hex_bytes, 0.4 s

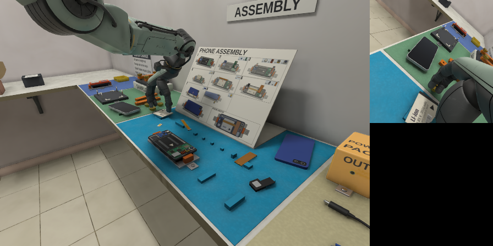R -110 256 721, 0 100 0, -71 0 71, 80, tips 19 7 149, 31 105 150, 8 106 150, -13 48 79. Camera 301, -2 43 90, 100 4 0

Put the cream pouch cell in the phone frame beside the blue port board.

7F38028FB7EA8117DC4D6800800800800800800800800800800800800
